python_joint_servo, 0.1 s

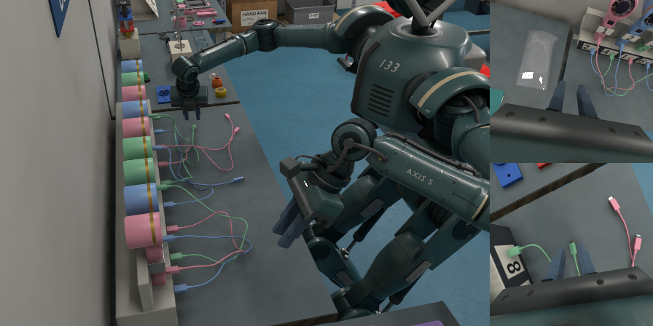R joints 74 50 -81 80 63 -100 130, 509 -402 54, -8 -38 -92, -98 19 1, 25. L joints 74 84 -58 126 77 -80 42, 436 351 220, 52 0 -86, 0 -100 0, 23. Torso joints 316. Base. Camera 627 926 791, -17 -80 -57, -98 22 -1
right.servo_j([1.297, 0.874, -1.421, 1.401, 1.107, -1.748, 2.269])
right.gripper.move(0.025)
left.servo_j([1.287, 1.458, -1.021, 2.202, 1.341, -1.401, 0.735])
left.gripper.move(0.023)
torso.move(0.316)
base.move(0.000, 0.000, 0.000)

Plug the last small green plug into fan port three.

right.servo_j([1.298, 0.828, -1.427, 1.308, 1.131, -1.775, 2.207])
